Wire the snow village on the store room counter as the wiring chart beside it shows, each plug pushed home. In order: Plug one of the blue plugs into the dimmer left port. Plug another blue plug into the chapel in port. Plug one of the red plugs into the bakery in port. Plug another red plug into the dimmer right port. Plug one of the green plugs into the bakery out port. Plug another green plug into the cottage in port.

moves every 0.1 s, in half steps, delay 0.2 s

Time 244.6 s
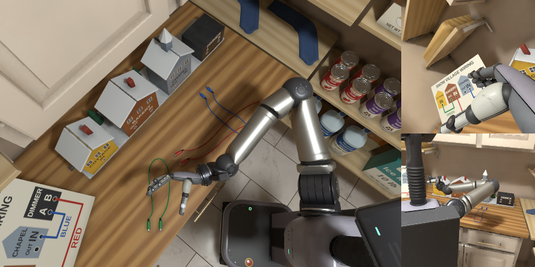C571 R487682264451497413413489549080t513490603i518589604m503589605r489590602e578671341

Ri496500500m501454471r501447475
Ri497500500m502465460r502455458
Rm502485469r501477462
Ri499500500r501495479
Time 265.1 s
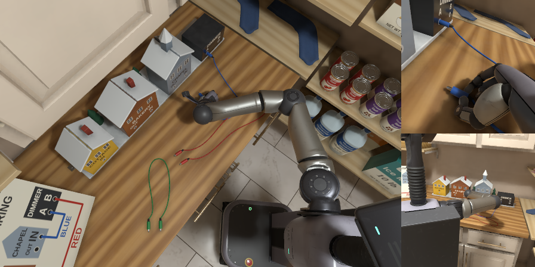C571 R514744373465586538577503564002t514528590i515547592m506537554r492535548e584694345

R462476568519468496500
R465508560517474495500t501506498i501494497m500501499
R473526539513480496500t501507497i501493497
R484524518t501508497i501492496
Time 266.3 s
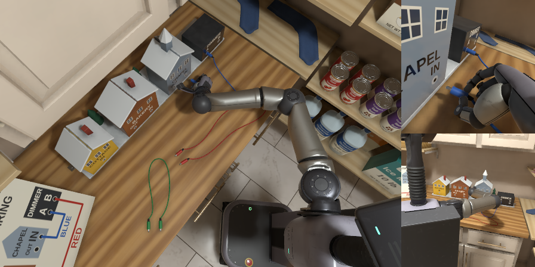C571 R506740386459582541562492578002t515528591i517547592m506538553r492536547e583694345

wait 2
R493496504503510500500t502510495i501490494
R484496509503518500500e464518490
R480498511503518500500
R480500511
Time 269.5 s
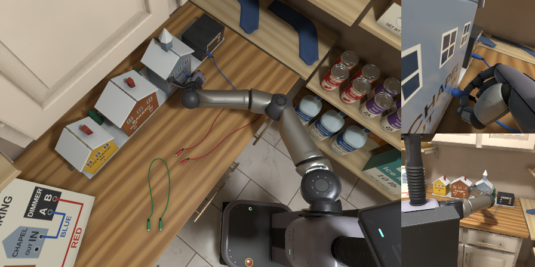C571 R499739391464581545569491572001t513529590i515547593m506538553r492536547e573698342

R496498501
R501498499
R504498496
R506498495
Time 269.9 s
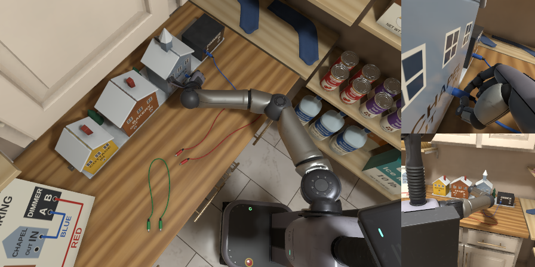C571 R500738391463581545569491572001t513529590i515547593m506538553r492536547e573697342

hold
hold
R504496496
hold
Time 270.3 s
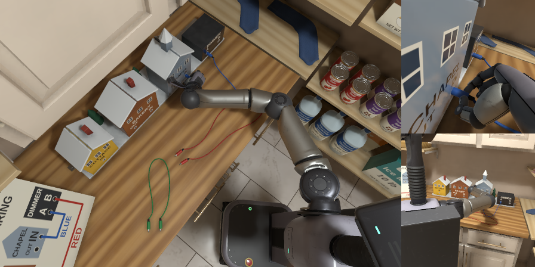C571 R500739391463581545569491572001t515529591i515547593m506538553r492536547e574697342

hold
Rt504520488i505481485
Rt501507497i501493496
Rt500499500i500501500
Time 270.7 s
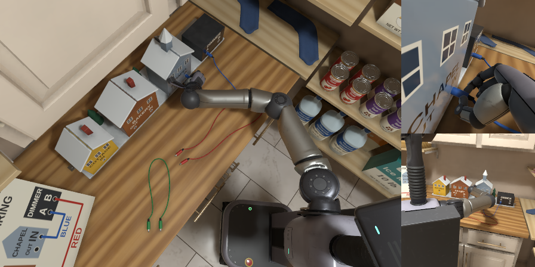C571 R500739390463581545569491572001t515529591i515547593m506538553r492536547e574697342

Rt500498500i500502500
Rt500497499i500504500
Rt500496499i500505500
Rt500495499i499507499m500499504r500499503
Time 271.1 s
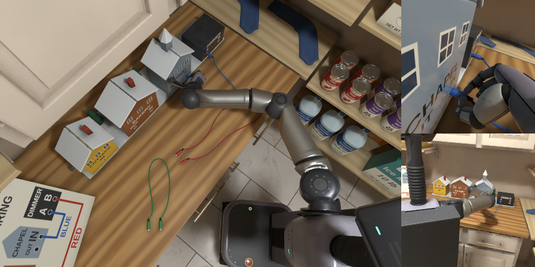C571 R500738390463581545569491572005t515526591i515549593m506538553r492536547e574697342

Rt500498500i499505499m500498506r500499504
Rm500498506r500499504
Rt500501500m499500505r500499505
R500496497t500501500m499500504r500499504
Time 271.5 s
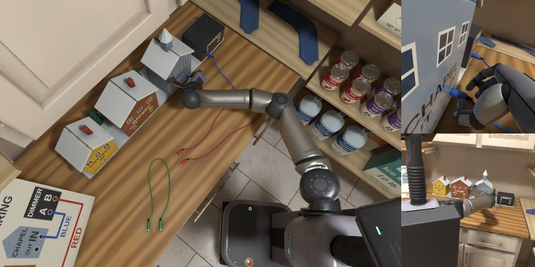C571 R500738390463581545569491572010t515523590i514555592m506536558r492535551e574697342

R504488493i500499500
R509478486
R519464477500496500500r500500501
R528452468499490501500
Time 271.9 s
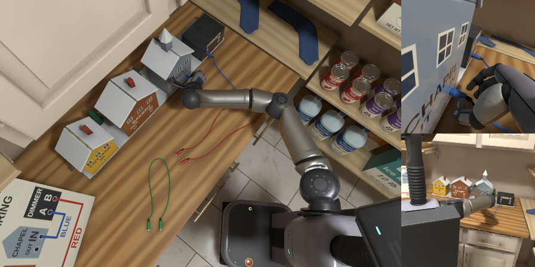C571 R501737389463581545569491572009t515524590i514555592m505536562r492534555e575697343

R541444462497478500500
R545442455496466498500
R539450445494456497500
R526462434494452497500
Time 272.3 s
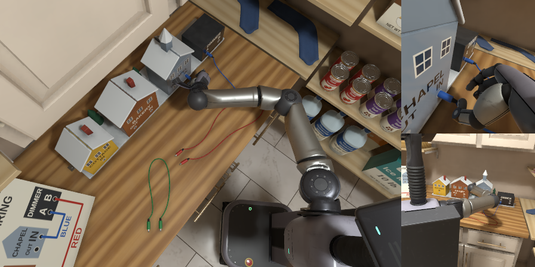C571 R506730385459582541562492578009t515524590i514555592m505536562r492534555e584693345

R511476424494450497500
R499486416494450497500
R490492411493450498500
R488494408493450498500
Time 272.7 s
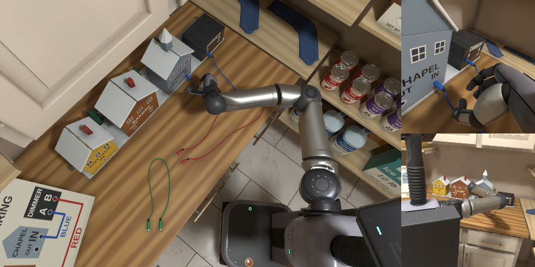C571 R509725373451583527539493592009t515524590i514555592m505536562r492534556e596689346

R488496408493450498500
R488496408494448497500
R486500409494448497500
R485502407493448496500
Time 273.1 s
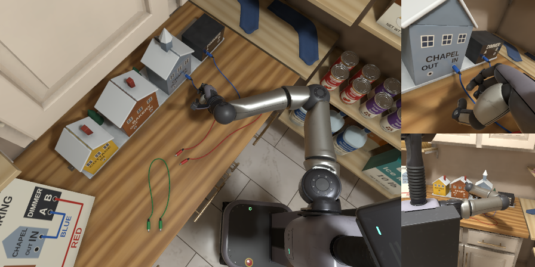C571 R507724357447585508509496600009t515524590i514555592m505536562r492534556e601687346

R485508407493450496500
R483514406493450498500
R483522406493450498500
R483528406493450498500
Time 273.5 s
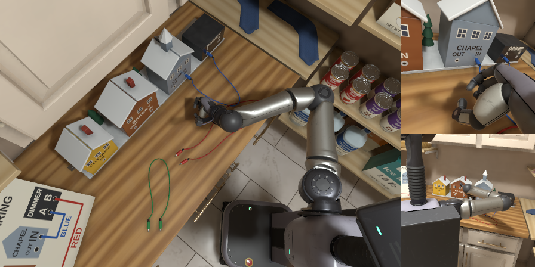C571 R505726344449586493485499599009t515524590i514555592m505536562r492534556e603687345

R483532406494448497500
R483534406494450497500
R486532417494456497500
R488526432496464498500
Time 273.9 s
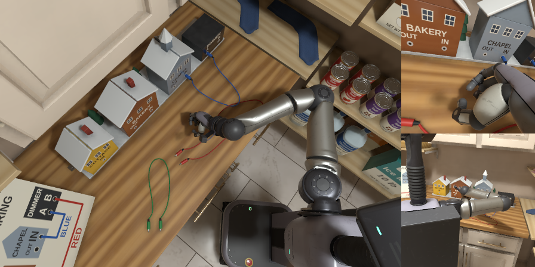C571 R502730329454586476458503591009t515524590i514555592m505536562r492534556e603688345

R492516456496476498500
hold
hold
hold
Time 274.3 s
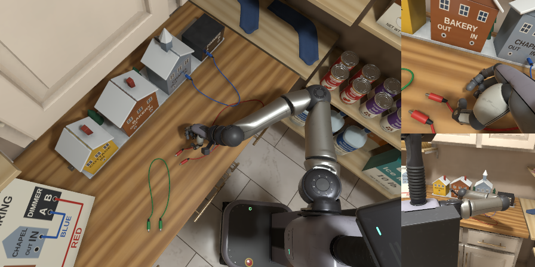C571 R501734320460586468444505583009t515524590i514555592m505536562r492534556e601688346

hold
R478526488500488500500
R458550476501478501500
R449568471501474501500
R454566474501476501500
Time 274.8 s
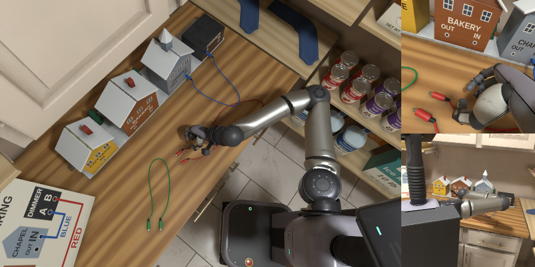C571 R499737319461586465440506580009t515524590i514555592m505536562r492534556e598689346

R471554483
R486538491
R496522496
hold
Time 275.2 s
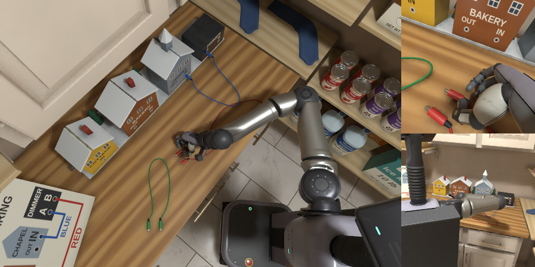C571 R493746315465586462432505574009t515524590i514555592m505536562r492534556e592692346

R500504497
Rt500504500i501495500
hold
Rt500504500i501495500
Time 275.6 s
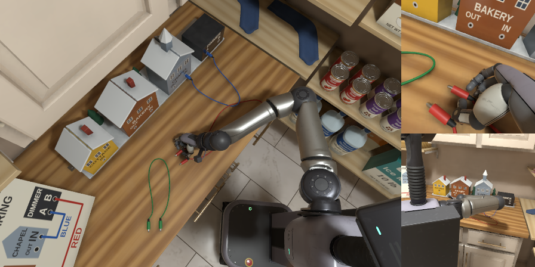C571 R493748315465585462432505573008t515524591i515554592m505536562r492534556e591692346

Ri500495500
Ri500495500
Rt500499499i500498499
Rt500502498i501496497m500501499r500500498
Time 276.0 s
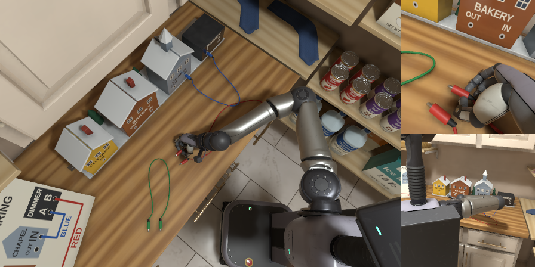C571 R493748315465585462432505573002t515527591i515549593m505536562r492534556e591692346

Rt501507496i502493495m501500497
Rt501506497i501494497r500500497
Rt500505499i500496499m500500497
Rt500503499i500497499m500500497r500500498
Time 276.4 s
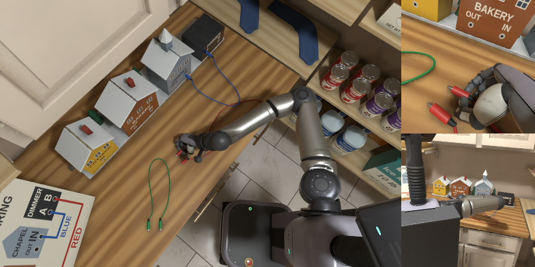C571 R493748315465585462432505573001t515528590i516547591m505536560r492534554e591692346

Rr500500498
Rm500500497r500500498
Rr500500498
hold
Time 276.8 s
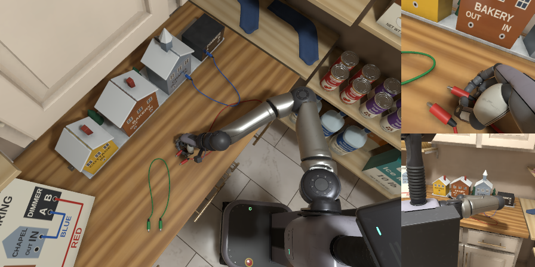C571 R493748315465585462432505573002t514528590i516548592m506536556r492534551e591692346

R501496499
R500480500m500501499r500501499
R499462501499504499500
R494454508496516501500
R489458518493528501500
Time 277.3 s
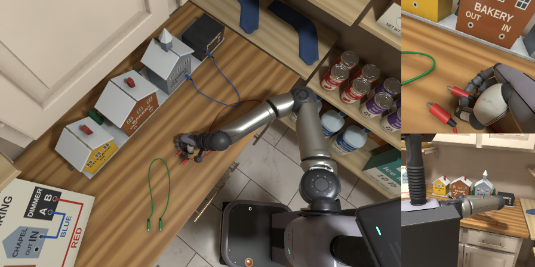C571 R493746315465585462432505573002t514528590i516548592m505537555r492534549e592692346

R486464526490540501500
R483470529490546501500
R482472531487548501500
R481474532489550502500e475508496
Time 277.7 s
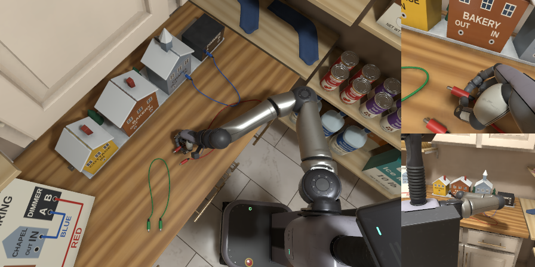C571 R491740318459584464444508582002t514528590i516548592m505537554r492535549e590691346

R482474533489550502500e473510495
R482478533489550502500e468512495
R482480533487552501500
R481484532487552501500
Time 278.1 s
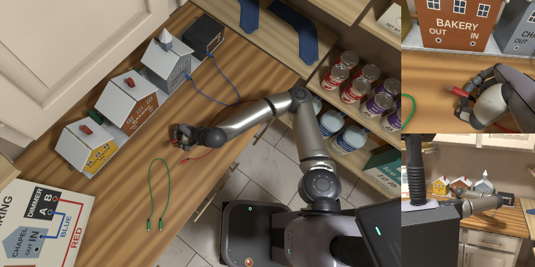C571 R487736325448581472471514595002t514528590i516548592m505537554r492535549e586692345

R479486533487552501500
R478490535489550502500
R479494536489550502500
R479498536489550502500
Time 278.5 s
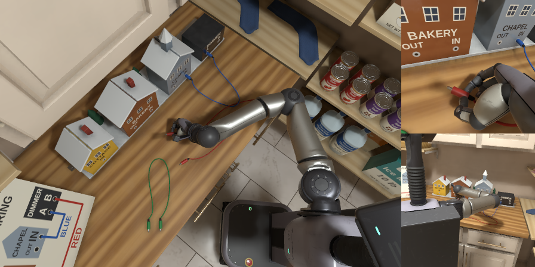C571 R484733331441579482498521598002t514528590i516548592m505537554r492535549e580694344

R479500536489550502500
R477502537489550502500
R476504536489550502500
R478508535487552501500
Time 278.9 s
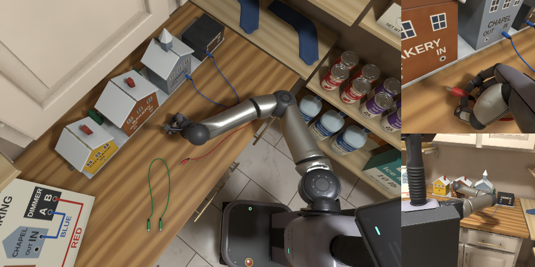C571 R481733336437578492521527594002t514528590i516548592m505537554r492535549e573695342

R476516530487552501500e448520477
R477524525487550501500e450520476
R480530519490544501500
R484528512493536501500t501504499i500495498r500501499
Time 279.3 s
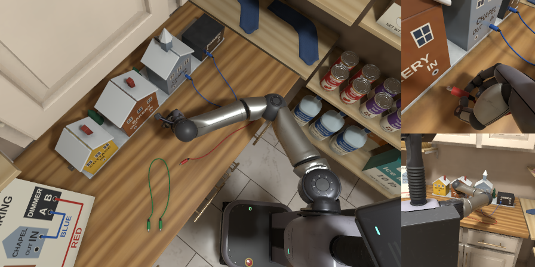C571 R477735342436577504545534583002t514528590i516548592m505537554r492535549e565697339

R491520505496522501500t501503499i500496498
hold
R500502500
hold
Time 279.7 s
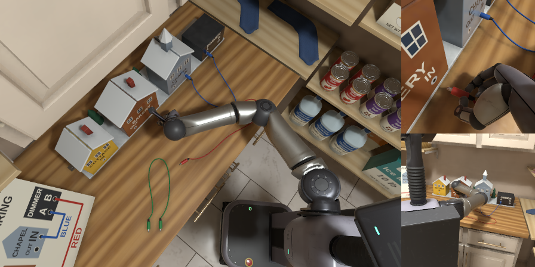C571 R474740345437577512559537571002t515527590i515547592m505537554r492536548e560699336

hold
hold
R490496504499510499500t501504499i501496498
R481496509499516496500t501505498m500500499
R477496513499516496500t501506498i501495497r500500499
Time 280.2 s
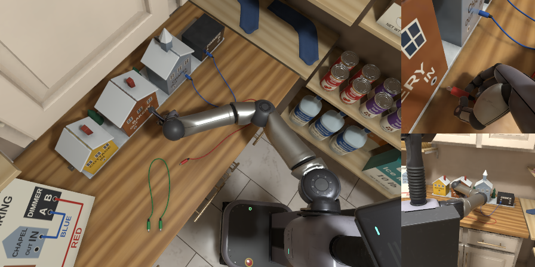C571 R474740345437577513560537570002t515527590i515547592m505537554r492536548e560699336

R480498511
R485498511
R490498510
R491496508
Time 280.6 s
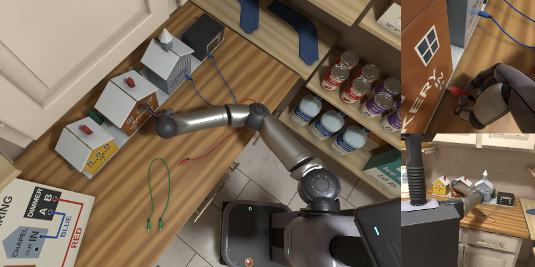C571 R470740347440578516566537566002t515528590i515547592m505537553r492536547e555699333

R491496505
R494494503
R496494504i501494497
Rt502507498i502493497
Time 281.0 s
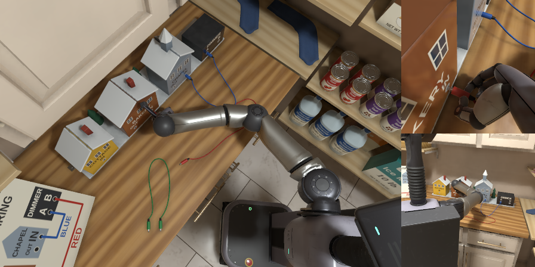C571 R469739349440578516566537566002t514528590i515547591m505537553r492536547e554699332

Rt502508497i502492496
R499498501t502509496i501491495
Rt502510495i500489494
Rt503511495i502489494
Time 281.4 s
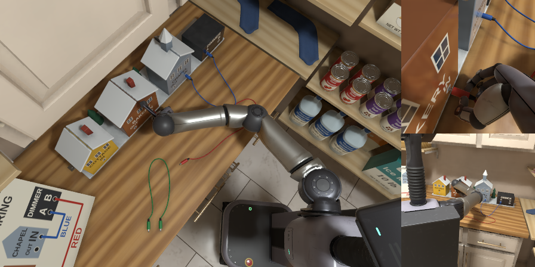C571 R469739349440578517566537566001t514528590i516547592m505537553r492536547e553698332

hold
Ri499488493
hold
hold
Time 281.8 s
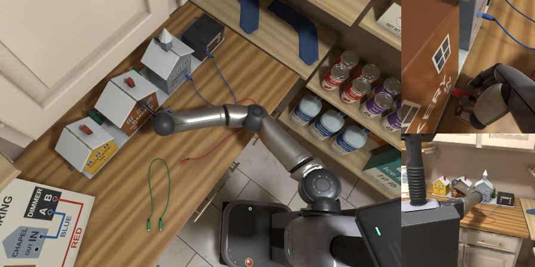C571 R469739349440578516566537566001t514528590i515547592m505537553r492536547e553698332

R501498501t504514493i503487492
R501498504t505521487i505481485
R500498506t505524484i505478482
R497500508t505525483i506477481
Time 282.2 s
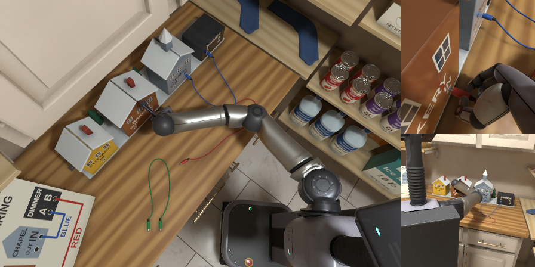C571 R469739349440578516566537566001t514528590i515547592m505537553r492536547e553698332

R494500508
R491500511
R490502512
R490502512
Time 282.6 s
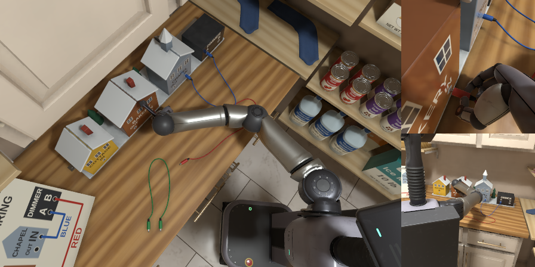C571 R468739349440578516566537566001t513529590i515547592m505537553r492536547e553698331

R487502512
R485502514
hold
hold
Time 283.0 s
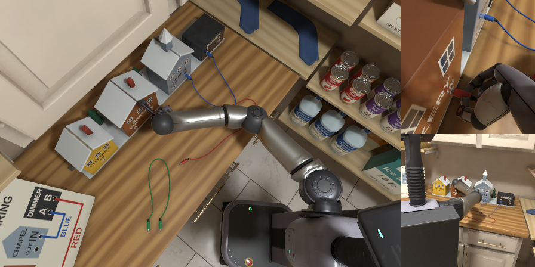C571 R467739350440578516566537566001t512529590i515547593m505537553r492536547e552698331

R497502506
R501502501
R506500497
R509500495
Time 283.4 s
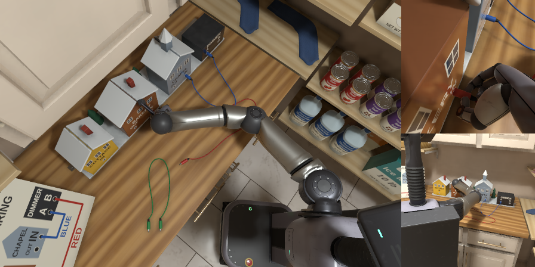C571 R467739350440578516566537566001t512529590i515547593m505537553r492536547e552698331

R509500495
R509500495
hold
hold
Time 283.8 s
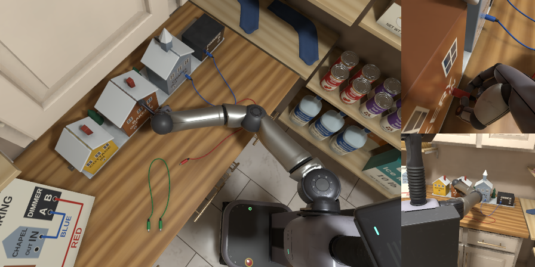C571 R467739350440578516566537566001t514529591i515547593m505537553r492536547e553698331

hold
R503498497t504525481m500501499
R500496497t503520487i504482486
Rt501507496i502493496m500499500
Rt500499500i500501500m500499501
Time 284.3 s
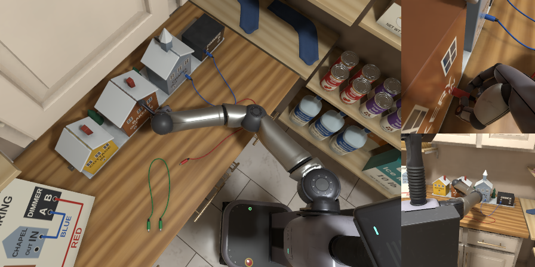C571 R467739350440578516566537566001t514529591i515547593m505538553r492536547e553698331

Rt500497500i499502500
Rt500496500i499503500
Rt500496500i499503499
Rt501496500i499508499m500500504r500499504
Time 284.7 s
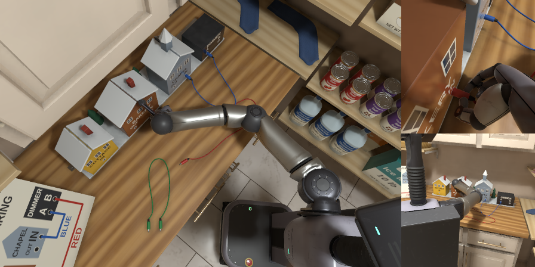C571 R467739350440578517566537566005t513526591i515549593m505537553r492536547e553698331

Rt501499500i499506499m500499506
Ri500503500m500499506r500499505
Rm500500505r500499504
R503496497i500499500r500499504
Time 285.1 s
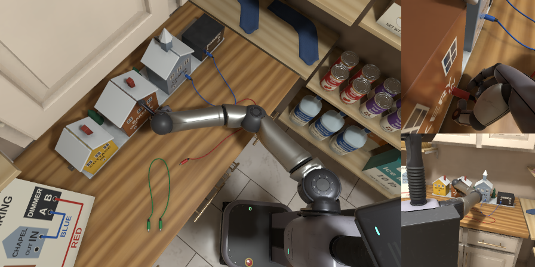C571 R467739350440578516566537566010t514523591i514556592m505536559r492535551e552698331

R510488496
R519478494m500500501
R530462488500494500500
R539452483503488500500
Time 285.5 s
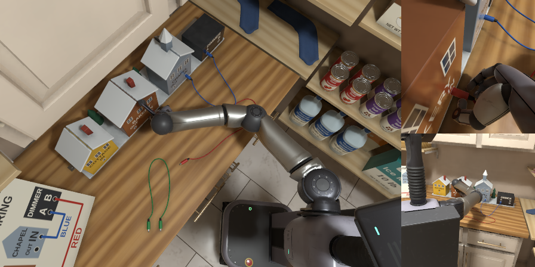C571 R468738350440578516566537566009t514524591i514555592m505536562r492534555e553698332

R543448476507474499500
R545450472511462498500
R544456468513454496500
R542464463513450496500
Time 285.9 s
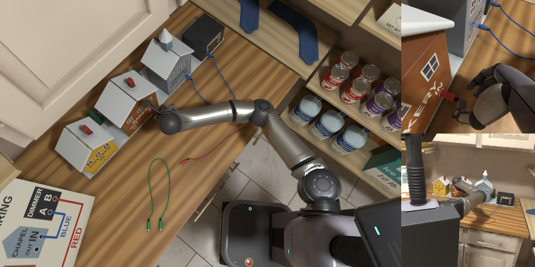C571 R475730346438578511556534576009t514524591i514555592m505536562r492534555e560695337

R542472458513450496500
R543480455513448496500
R541488450513448496500
R543492449513448496500
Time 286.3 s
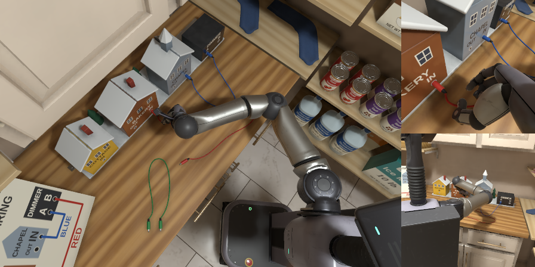C571 R482725340438579500533527590009t514524591i514555592m505536562r492534555e570693341

R543494446514448498500
R543494446514448498500
R543498446514448498500
R541502448513448496500
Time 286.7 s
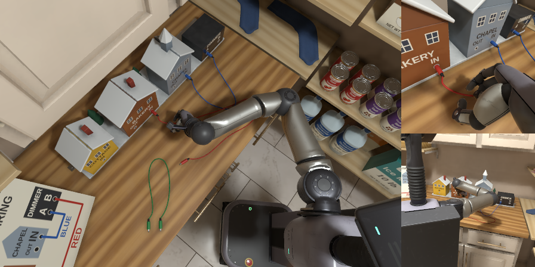C571 R489725331441580489507519598009t514524591i514555592m505536562r492534555e580691344

R540508446513448496500
R539514448513448496500
R539520448513448496500
R540526449513450496500
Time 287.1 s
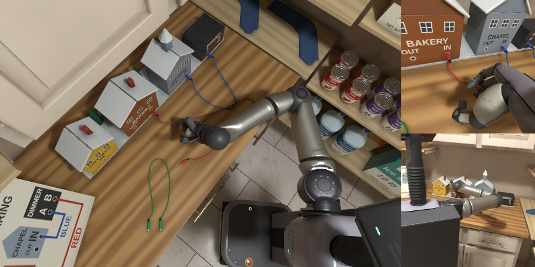C571 R494726324446582480483512598009t514524591i514555592m505536562r492534555e588690346

R540530449513450499500
R537534449513450499500
R534532454511456498500
R527526461509462497500
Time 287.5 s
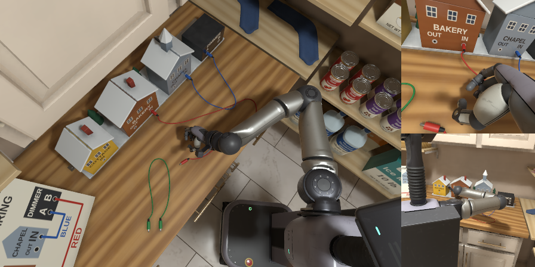C571 R501730316454584472457506590009t514524591i514555592m505536562r492534555e596690346

R518516475
R509508486
hold
R500500497500498500500
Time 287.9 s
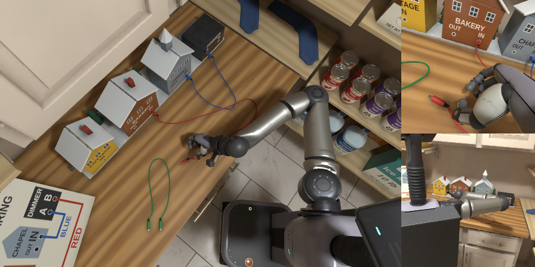C571 R505734312459586468443503582009t514524591i514555592m505536562r492534555e600689346

hold
hold
R482526487
R465552475
R459568467
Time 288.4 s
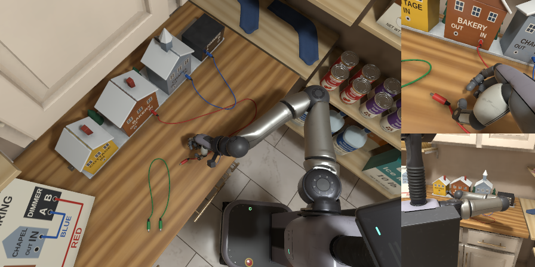C571 R504735311460586468442503581009t514524591i514555592m505536562r492534555e600689346

R463566472503502500500
R477552481
R490538490
R497522494500500500500
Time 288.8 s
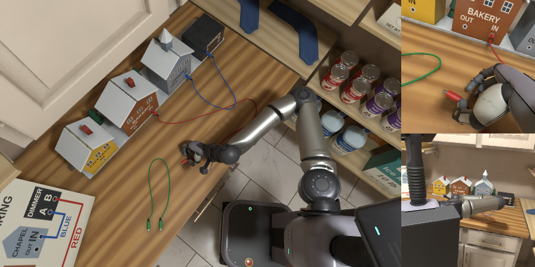C571 R498745307460586469442503582009t514524591i514555592m505536562r492534555e590693346

R500510497
hold
Rt500504500i500495500
Rt500505500i501495500
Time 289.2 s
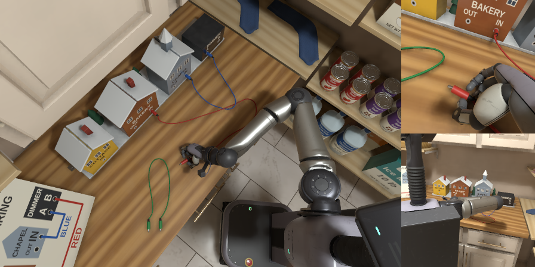C571 R498748307459586469442503582009t514524591i514555592m505536562r492534555e588693345

Ri501495500
Ri501495500
Rt500497500i500499500
Rt500500498i500497498
